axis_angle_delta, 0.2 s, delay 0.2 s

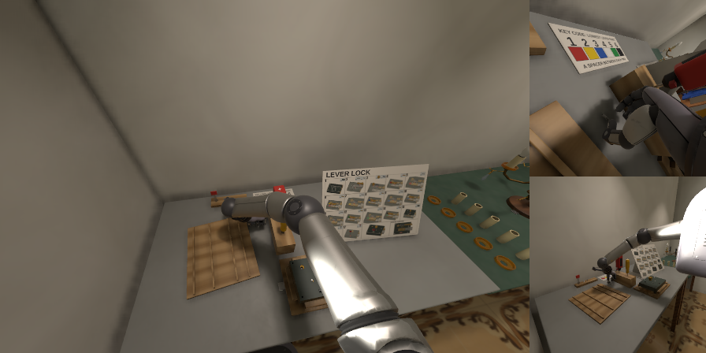R 556 -58 839, 0 0 -100, 22 -98 0, 10, tips 14 23 90, 15 55 92, 5 37 62, -8 34 55. Base. Camera 133 -15 1512, 72 -13 -68, -17 -98 0

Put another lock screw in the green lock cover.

position: 0.0 0.0 -1.4; rotation: -0.17 0.00 -0.98 0.3; gripper: 1.0; thumb: 0.1 0.1 0.0; index: 0.0 0.1 0.1; middle: 0.0 0.0 0.1; ring: 0.0 0.0 0.1
base: 0.0 0.0 0.0
